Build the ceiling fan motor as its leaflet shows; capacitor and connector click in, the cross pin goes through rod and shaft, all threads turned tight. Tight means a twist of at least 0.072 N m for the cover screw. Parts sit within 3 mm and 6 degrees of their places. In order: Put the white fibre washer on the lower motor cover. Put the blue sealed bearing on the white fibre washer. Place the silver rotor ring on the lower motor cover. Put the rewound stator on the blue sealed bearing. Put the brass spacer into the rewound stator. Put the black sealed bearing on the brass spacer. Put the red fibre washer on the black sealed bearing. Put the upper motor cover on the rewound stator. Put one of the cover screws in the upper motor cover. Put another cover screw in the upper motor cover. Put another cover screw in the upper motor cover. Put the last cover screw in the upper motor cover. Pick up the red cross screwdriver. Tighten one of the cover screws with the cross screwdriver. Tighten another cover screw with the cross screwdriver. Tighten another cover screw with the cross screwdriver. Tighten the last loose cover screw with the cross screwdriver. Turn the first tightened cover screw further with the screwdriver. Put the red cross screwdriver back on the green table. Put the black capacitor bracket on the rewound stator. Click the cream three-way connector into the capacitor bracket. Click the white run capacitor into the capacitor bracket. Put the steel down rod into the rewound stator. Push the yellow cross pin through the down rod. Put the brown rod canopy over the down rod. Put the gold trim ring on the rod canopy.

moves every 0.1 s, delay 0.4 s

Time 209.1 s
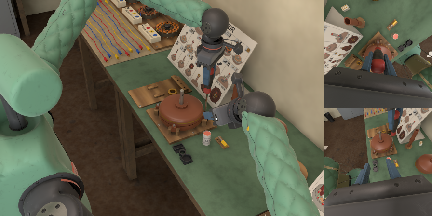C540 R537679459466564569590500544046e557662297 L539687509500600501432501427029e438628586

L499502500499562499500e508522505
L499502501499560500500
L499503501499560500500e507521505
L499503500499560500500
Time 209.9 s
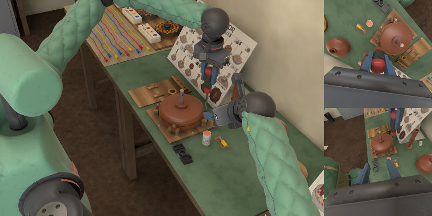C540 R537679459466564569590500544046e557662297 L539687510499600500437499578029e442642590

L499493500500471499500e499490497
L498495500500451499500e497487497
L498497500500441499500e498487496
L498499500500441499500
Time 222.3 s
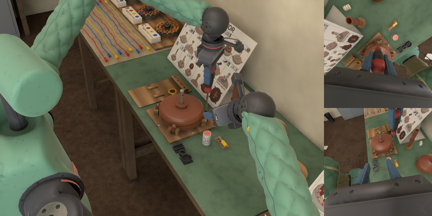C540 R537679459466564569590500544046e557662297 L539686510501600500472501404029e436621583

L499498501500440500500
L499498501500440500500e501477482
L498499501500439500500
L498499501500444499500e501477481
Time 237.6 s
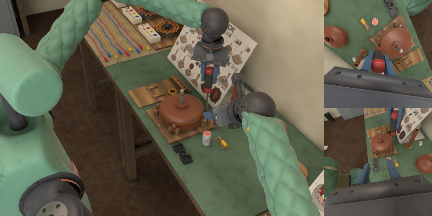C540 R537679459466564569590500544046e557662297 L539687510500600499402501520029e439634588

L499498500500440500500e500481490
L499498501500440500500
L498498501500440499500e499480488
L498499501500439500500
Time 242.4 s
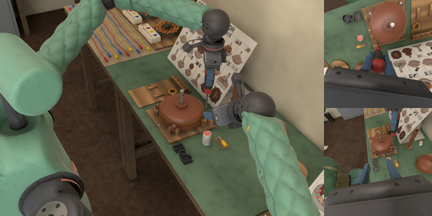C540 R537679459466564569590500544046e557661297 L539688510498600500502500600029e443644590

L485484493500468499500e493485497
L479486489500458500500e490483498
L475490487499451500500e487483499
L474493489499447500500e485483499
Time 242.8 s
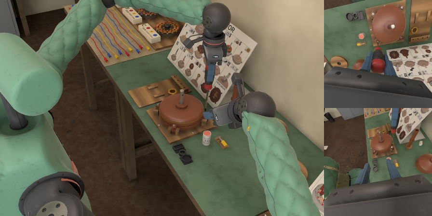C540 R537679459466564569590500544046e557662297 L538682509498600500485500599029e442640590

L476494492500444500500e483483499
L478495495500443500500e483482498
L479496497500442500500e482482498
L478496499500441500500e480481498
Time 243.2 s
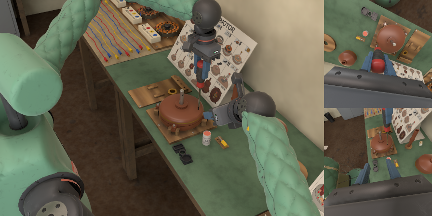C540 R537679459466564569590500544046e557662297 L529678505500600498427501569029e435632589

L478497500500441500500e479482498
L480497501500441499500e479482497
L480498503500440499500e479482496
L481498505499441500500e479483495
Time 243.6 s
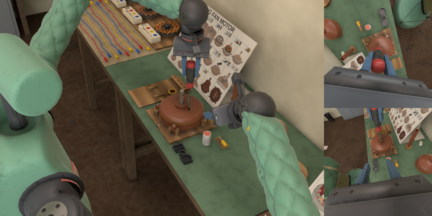C540 R537679459466564569590500544046e557662297 L520676503501600498400501493029e426623588

L481498507499440500500e479483494
L482499508500442500500e480483494
L482500509500441500500e480483493
L482500511500440500500e479484493
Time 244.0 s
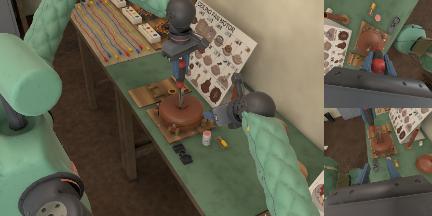C540 R537679459466564569590500544046e557662297 L512676504503600499439501421029e415615587

L483501512500441500500e479485493
L484501514500441500500e479485493
L484502516500441500500e480485491
L484502518500440500500e479486491
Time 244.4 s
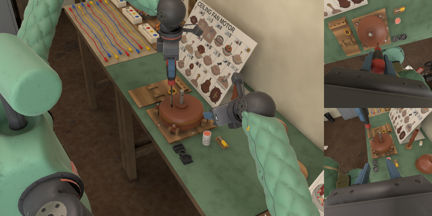C540 R537679459466564569590500544046e557662297 L506677508502600501517500402029e405608584

L485503519500441500500e481487491
L486504521500442500500e486507506
L488505523500445500500e493535526
L491506522500454500500e499548533
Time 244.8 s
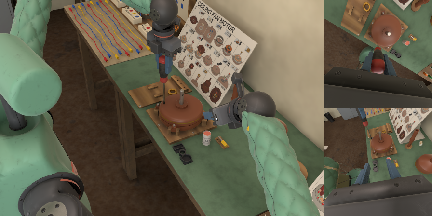C540 R537679459466564569590500544046e557662297 L500678514501600502585500447029e394601581

L493506517500466500500e501536523
L495505509501479500500e502518511
L497504502
L499502499
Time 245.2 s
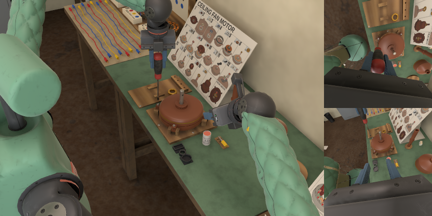C540 R537679459466564569590500544046e557662297 L495680523499600501598500520029e388611588

hold
hold
hold
hold
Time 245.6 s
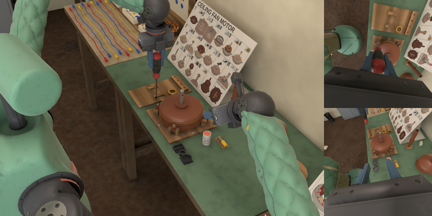C540 R537679459466564569590500544046e557662297 L494683525499600502593500538029e388616591

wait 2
L500503498499500499500
L501506497
L502509497
L501508497
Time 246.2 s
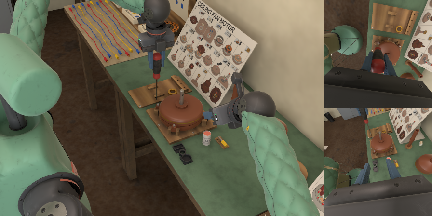C540 R537679460466564569590500544046e557662297 L494683526499600502593500538029e388616591

L500507498
L499504499
L499504500
hold
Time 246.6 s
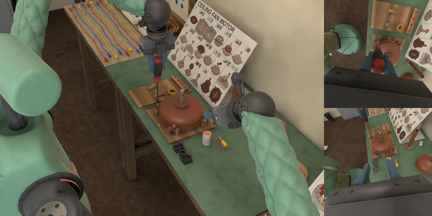C540 R537679460466564569590500544046e557662297 L495686524500600501593500538029e389617591

hold
L499503501499523500500e506508504
L499503500500547500500
L499503500500560500500e508520511
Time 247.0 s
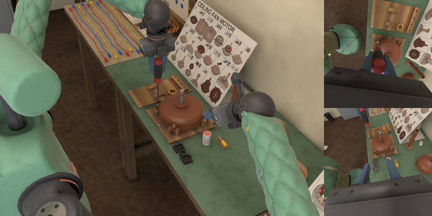C540 R537679459466564569590500544046e557662297 L495687524500600501593499538029e390617591

L499503500499560500500
L499502500499561500500e507520510
L499502500500562500500
L499502500500561500500e507518508
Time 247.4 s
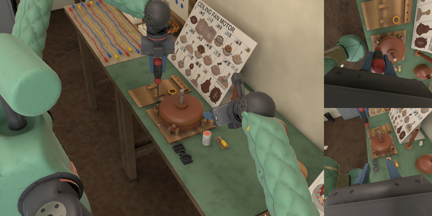C540 R537679459466564569590500544046e557662297 L495687524500600502599500487029e391621594

L499503500499560500500
L499503500499560500500e507517507
L499503500500561500500
L499503499500561500500e507516507
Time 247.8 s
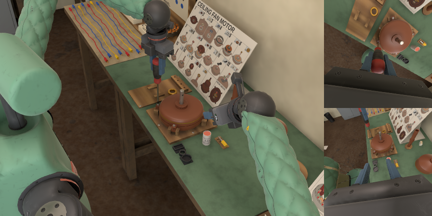C540 R537679460466564569590500544046e557662297 L495687524501600501555500417029e392628597

L499503500500561500500e508516505
L499503500499562500500
L499503500499562500500e506516506
L499503500499561500500
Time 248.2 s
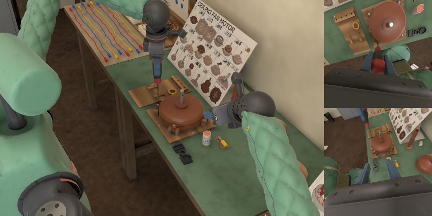C540 R537679460466564569590500544046e557662297 L495687524501600500474500403029e394634600

L499503499499561500500e507514505
L499503500499561500500
L499503499499560499500e506514504
L499503500499560499500
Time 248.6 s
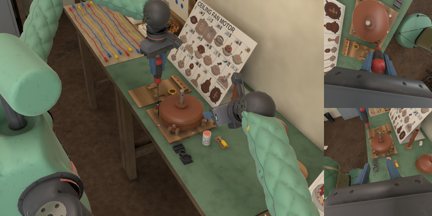C540 R537679460466564569590500544046e557662297 L495687524500600499410500456029e396639601

L499503500499562500500e507514504
L499503500499560500500
L499503499499561500500e507514504
L499502500499558500500
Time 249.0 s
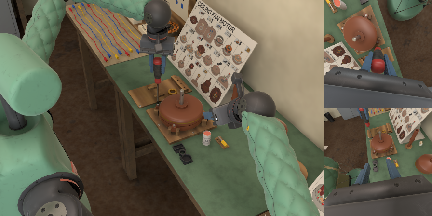C540 R537679460466564569590500544046e557662297 L495687524500600499408500539029e398644603

L499498500499537500500
L498494500499508499500
L498493499500476499500e499493498
L499495498500454500500e498488497
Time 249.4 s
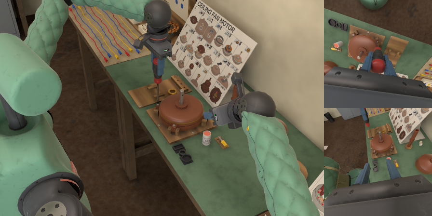C540 R537679460466564569590500544046e557662297 L495687524499600500467500595029e400649604

L499497499500442500500e499488496
L499498500500440500500
L499499500500440500500e498489497
L499499499500440500500
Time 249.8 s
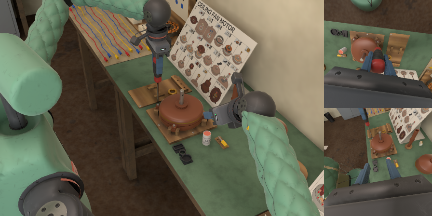C540 R537679460466564569590500544046e557662297 L495686524500600499448501585029e399647603

L499498499501439500500e499487496
L500498499500439500500
L500498500500441500500e499488496
L499499500500440500500
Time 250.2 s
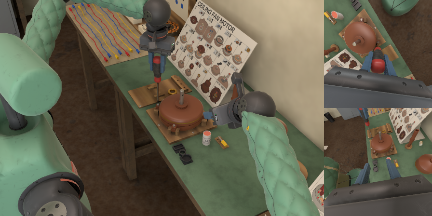C540 R537679460466564569590500544046e557662297 L495686524500600498402501518029e396642602

L499499499500439500500e499486495
L499499500500440500500
L500498500500439500500e500486495
L499498500500439500500
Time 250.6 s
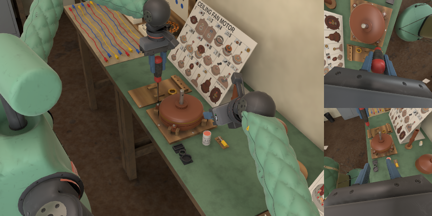C540 R537679460466564569590500544046e557662297 L495686524501600499423500437029e395637601

L499498500500439500500e500484493
L499498500500440499500
L499498500500440499500e500483492
L499499500500439500500
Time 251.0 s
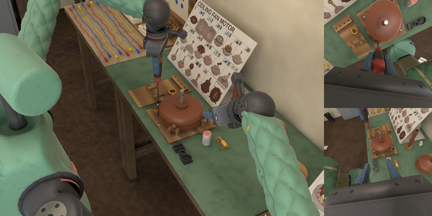C540 R537679460466564569590500544046e557662297 L496686524501600500497500400029e393632599

L499498500500440500500e502483491
L499499500500439500500
L499498499500439500500e501481490
L499499499500441500500
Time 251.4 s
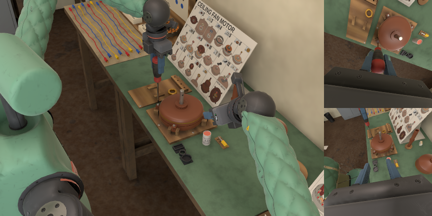C540 R537679460466564569590500544046e557662297 L496686524501600500573499432029e391625596

L498502500500461500500
L498507500500483499500
L499506500
L499503500500500500500
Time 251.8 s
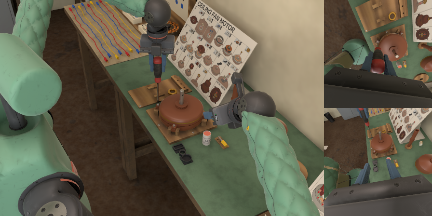C540 R537679460466564569590500544046e557662297 L496686524500600501600500510029e390618592

hold
hold
L499503500500524500500e506507503
L499503500500548500500
L499503500500559500500e508519510
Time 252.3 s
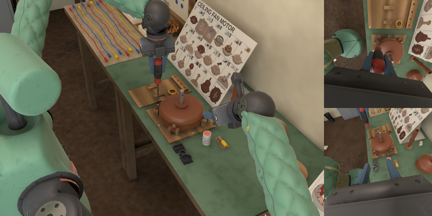C540 R537679459466564569590500544046e557662297 L495687524500600501597499525029e390617592

L500503500499561500500
L500503500500562500500e508519509
L499503500500561500500
L499503500500561499500e506518508
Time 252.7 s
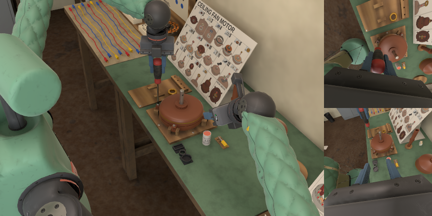C540 R537679459466564569590500544046e557662297 L495687524501600501596500474029e391622594

L499503500499560499500
L499503500500561499500e507517507
L500503499500561499500
L500503499500561499500e507516506
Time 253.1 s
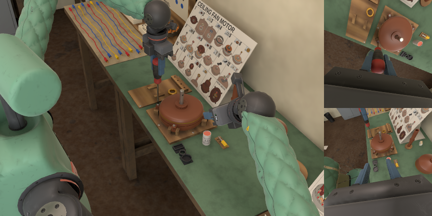C540 R537679459466564569590500544046e557662297 L496687524501600500543500410029e392628597

L500503500499562499500
L499503500499562499500e506518506
L499503500499562499500
L499503499499561499500e507515505
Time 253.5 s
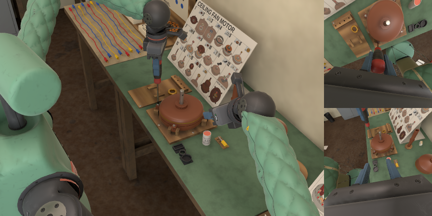C540 R537679460466564569590500544046e557662297 L495687524501600500461500408029e394634600

L499503499499561499500
L499503499499561499500e507514504
L499503499499562499500
L499503500499561499500e506516504
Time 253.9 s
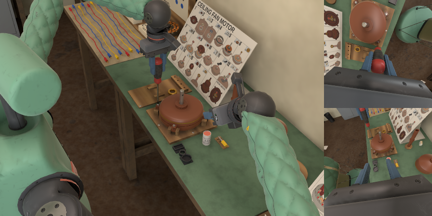C540 R537679460466564569590500544046e557662297 L495687524500600499405500469029e396640602

L499503500499562499500
L499503500499561500500e506514504
L499503499499560500500
L499503499499559500500e507512503
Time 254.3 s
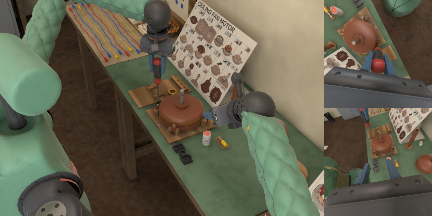C540 R537679460466564569590500544046e557662297 L495687524499600500414500552029e398644603

L499499499499537500500
L499495500499508499500
L499494499499477499500
L498495499500454500500e498491498
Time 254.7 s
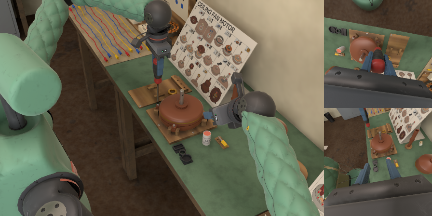C540 R537679460466564569590500544046e557662297 L495687524499600500481500598029e400649604

L498497499500443500500e498488496
L499498499500440500500
L500498499500441500500e499490497
L500499500500440500500
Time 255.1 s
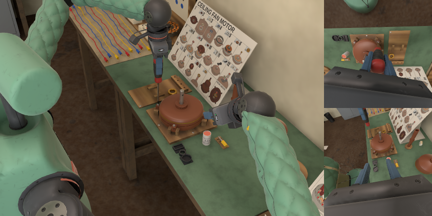C540 R537679460466564569590500544046e557662297 L495686524499600499460501592029e399647604

L499498500501439500500e499487496
L499499499500440500500
L499498499500440500500e499487496
L499499500500440500500
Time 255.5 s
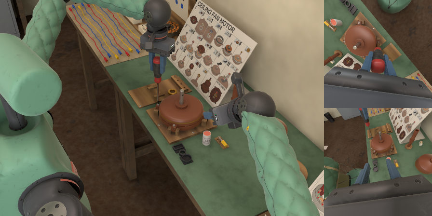C540 R537679460466564569590500544046e557662297 L495686524500600498405501531029e397643602

L499498500500439500500e499486495
L499499500500439500500
L499498499500439500500e500486494
L499499500500439500500
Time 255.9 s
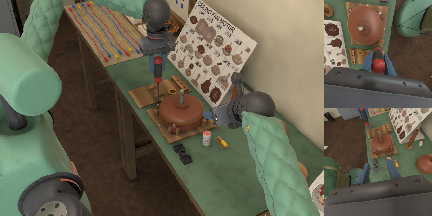C540 R537679460466564569590500544046e557662297 L495686524501600499414500449029e395637601

L500498500500440500500e500484493
L500498500500440499500
L499498500500440500500e501483492
L498499500500439500500
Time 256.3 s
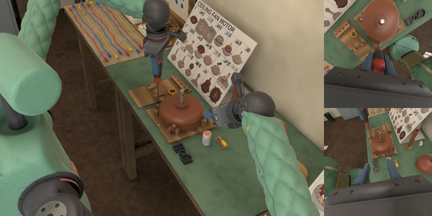C540 R537679460466564569590500544046e557662297 L495686524501600500483500401029e393632599

L499498500500440500500e501483492
L499498500500439500500
L499498500500440500500e501481490
L499499499501443500500
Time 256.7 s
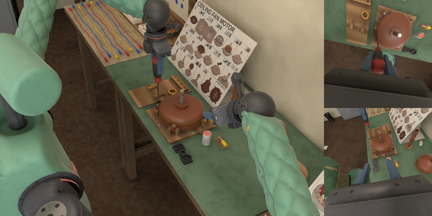C540 R537679460466564569590500544046e557662297 L496686524501600500563500422029e391625596

L499502499501461500500
L499507499500483499500
L498507501
hold
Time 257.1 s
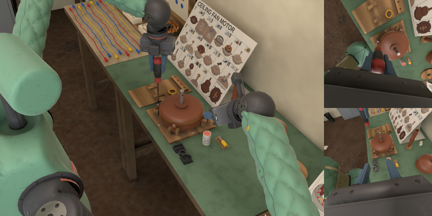C540 R537679460466564569590500544046e557662297 L496686524500600501600500495029e390618592

hold
hold
L500503499501524500500e508506503
L500504499501548500500
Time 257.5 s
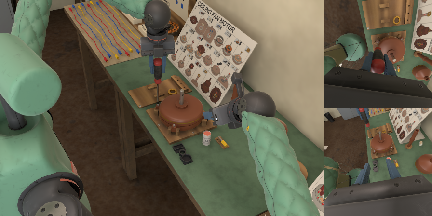C540 R537679459466564569590500544046e557662297 L495687524501600501599499511029e390618592

L500504500500560500500e509520510
L499504501499561500500e507521510
L499504500499561499500e506520509
L499504500500561499500e507520509
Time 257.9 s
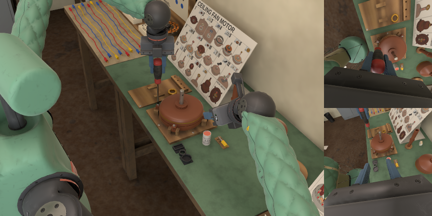C540 R537679459466564569590500544046e557662297 L496687524500600502598500480029e391620593

L500504499500562499500e508520509
L500504500500561499500e507520509
L500504500499562499500e506519508
L500504500499561499500e505519508
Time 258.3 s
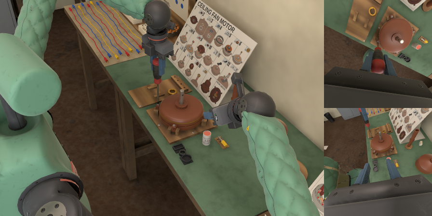C540 R537679460466564569590500544046e557662297 L495687524501600501550500413029e392626596

L499504499499561499500e506519507
L499504499499561498500e506519506
L499504499499561499500e505518507
L500504499499562499500e506518507
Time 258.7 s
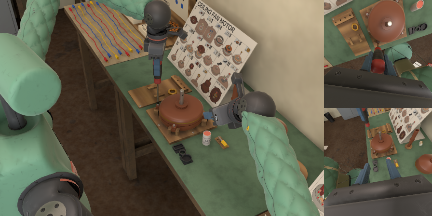C540 R537679460466564569590500544046e557662297 L496687524500600500467500406029e394632599

L500504499498562499500e506518506
L499504500498562499500e505519506
L499504499498562499500e505518506
L499504499498561499500e506517505
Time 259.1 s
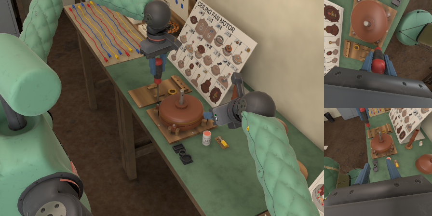C540 R537679460466564569590500544046e557662297 L495687524500600500408500462029e396638601

L499504499498562499500e506516504
L499504499498562500500e506517505
L499504499498561500500e507516504
L499504499498561500500e506516504
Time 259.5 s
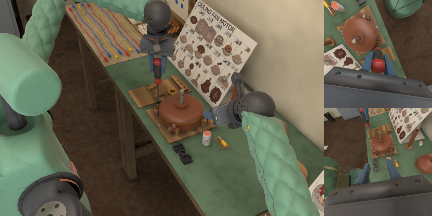C540 R537679460466564569590500544046e557662297 L495687524499600500410499544029e398643602

L499504499498559500500e506516504
L499500499499537499500
L499496499499509499500
L498494500499477499500
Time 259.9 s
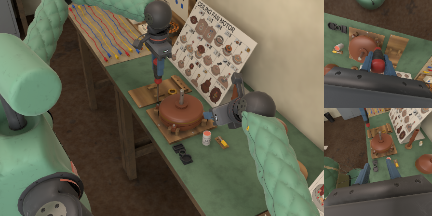C540 R537679460466564569590500544046e557662297 L496687524499600501474499597029e400647603

L498495499499454499500e498493498
L498497499499442500500e497489497
L499498499500440500500
L500498499500439500500e499489497
